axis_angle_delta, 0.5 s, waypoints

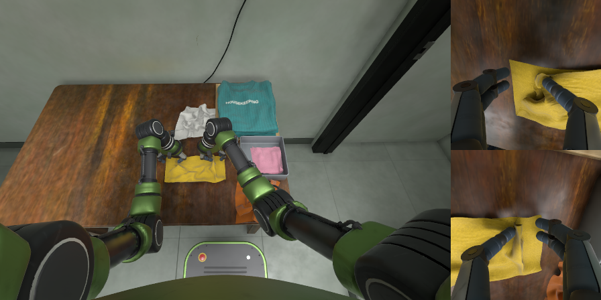R 537 45 23, 6 -21 -98, 18 -96 22, 31, tips 0 -25 145, 12 23 146, -12 23 146. L 526 244 25, 3 21 -98, -5 -98 -21, 51, tips 0 35 145, 12 -33 146, -12 -33 147. Base. Head 0 60. Camera 100 1 859, 50 0 -87, 0 -100 0

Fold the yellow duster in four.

right position: 0.4 -2.0 0.0; rotation: -1.00 0.01 -0.01 0.2; gripper: 2.9; thumb: 0.0 0.2 0.0; index: 0.0 0.0 0.0; middle: 0.0 0.0 0.0
left position: 0.3 2.2 0.0; rotation: 0.96 0.28 0.01 0.5; thumb: 0.0 0.0 0.0; index: 0.0 -0.1 0.0; middle: 0.0 0.0 -0.1
base: 0.0 0.0 0.0
head: 0.2 0.0
